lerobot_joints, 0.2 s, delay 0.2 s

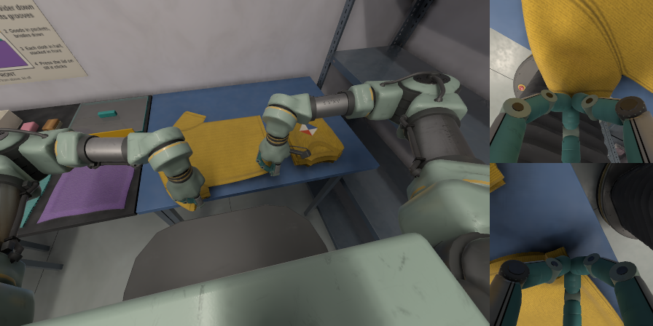R joints 86 41 -100 120 -128 96 110, 412 -170 35, -1 0 -100, -51 86 1, 0, tips 0 -8 143, 5 3 142, -7 5 142. L joints 80 29 -93 130 -137 109 39, 347 88 43, 0 0 -100, 89 -47 0, 0, tips 0 9 142, 6 -4 142, -5 -3 141. Torso joints 326. Base. Head -12 54. Camera 97 -15 551, 57 -12 -82, -20 -98 0
{"right_j1.pos": 86.0, "right_j2.pos": 41.0, "right_j3.pos": -100.3, "right_j4.pos": 120.0, "right_j5.pos": -127.9, "right_j6.pos": 96.5, "right_j7.pos": 110.1, "right_grip.pos": 0, "right_thumb_x.pos": 0.0, "right_thumb_y.pos": -8.1, "right_thumb_z.pos": 143.0, "right_index_x.pos": 5.1, "right_index_y.pos": 3.1, "right_index_z.pos": 142.0, "right_middle_x.pos": -6.9, "right_middle_y.pos": 5.4, "right_middle_z.pos": 142.5, "left_j1.pos": 79.6, "left_j2.pos": 28.9, "left_j3.pos": -93.1, "left_j4.pos": 130.0, "left_j5.pos": -137.1, "left_j6.pos": 108.8, "left_j7.pos": 38.6, "left_grip.pos": 0, "left_thumb_x.pos": 0.0, "left_thumb_y.pos": 8.7, "left_thumb_z.pos": 142.0, "left_index_x.pos": 6.4, "left_index_y.pos": -4.4, "left_index_z.pos": 141.7, "left_middle_x.pos": -4.5, "left_middle_y.pos": -3.2, "left_middle_z.pos": 141.1, "t1.pos": 326.5, "forward.pos": 0.0, "left.pos": 0.0, "turn_left.pos": 0.0, "pan.pos": -11.6, "tilt.pos": 54.4}

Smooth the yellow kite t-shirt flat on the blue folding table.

{"right_j1.pos": 87.3, "right_j2.pos": 40.3, "right_j3.pos": -99.8, "right_j4.pos": 117.0, "right_j5.pos": -124.8, "right_j6.pos": 97.6, "right_j7.pos": 106.8, "right_grip.pos": 10, "right_thumb_x.pos": 0.0, "right_thumb_y.pos": 9.8, "right_thumb_z.pos": 131.5, "right_index_x.pos": -15.9, "right_index_y.pos": -8.9, "right_index_z.pos": 124.4, "right_middle_x.pos": 16.0, "right_middle_y.pos": -8.7, "right_middle_z.pos": 124.1, "left_j1.pos": 83.0, "left_j2.pos": 28.9, "left_j3.pos": -90.7, "left_j4.pos": 126.4, "left_j5.pos": -131.8, "left_j6.pos": 109.8, "left_j7.pos": 34.3, "left_grip.pos": 8, "left_thumb_x.pos": 0.0, "left_thumb_y.pos": -7.6, "left_thumb_z.pos": 131.8, "left_index_x.pos": -14.6, "left_index_y.pos": 8.3, "left_index_z.pos": 124.4, "left_middle_x.pos": 15.4, "left_middle_y.pos": 8.7, "left_middle_z.pos": 124.8, "t1.pos": 326.5, "forward.pos": 0.0, "left.pos": -0.1, "turn_left.pos": 0.0, "pan.pos": -11.7, "tilt.pos": 54.4}
